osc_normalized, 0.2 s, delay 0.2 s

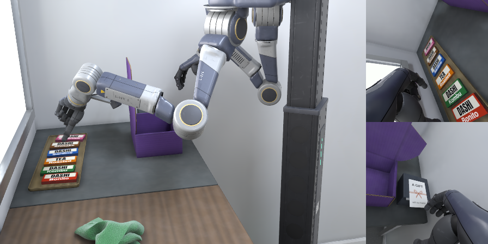R 377 -148 165, 0 -1 -100, 100 10 0, 60, tips 15 9 125, 21 84 126, 4 85 125, -12 85 122, -27 87 109. L 514 444 149, 39 28 -88, -59 81 0, 45, tips 15 -6 125, 15 -88 126, 6 -44 74, -10 -40 66, -22 -39 59. Base. Camera -400 1463 610, 43 -85 -31, -90 -44 -3

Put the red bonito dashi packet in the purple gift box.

[0.000, 0.000, 0.000, 0.000, 0.000, 0.000, -0.26, 0.000, 0.000, 0.000, 0.000, 0.000, 0.000, 0.000, 0.000, 0.000, 0.000, 0.000, 0.000, 0.000, 0.000, 0.000, 0.017, 0.062, -0.217, 0.048, -0.047, -0.036, 0.02, 0.000, 0.000, 0.000, 0.000, 0.000, 0.000, 0.000, 0.000, 0.000, 0.000, 0.000, 0.000, 0.000, 0.000, 0.000, 0.000, 0.000, 0.000]
